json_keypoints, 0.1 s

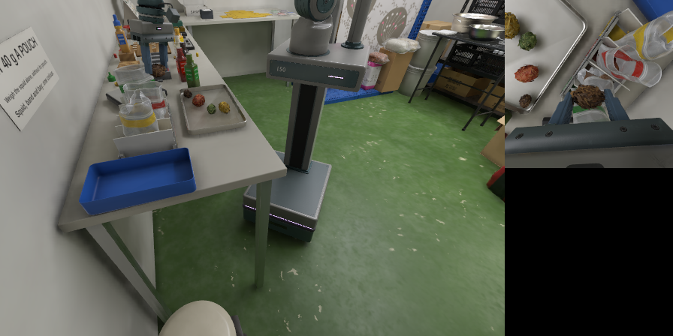R 486 -362 1004, 15 -7 -99, 98 -8 16, 49. Base. Camera 1029 191 1236, -69 -30 -66, -40 92 0
{"arm": {"points": [467.8, -353.9, 1122.4, 452.4, -359.2, 998.7, 520.1, -365.0, 1009.6]}, "base": [0.0, 0.0, 0.000]}

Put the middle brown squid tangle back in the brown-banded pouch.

{"arm": {"points": [476.4, -384.0, 1119.1, 465.4, -381.5, 995.0, 529.0, -397.9, 1007.0]}}
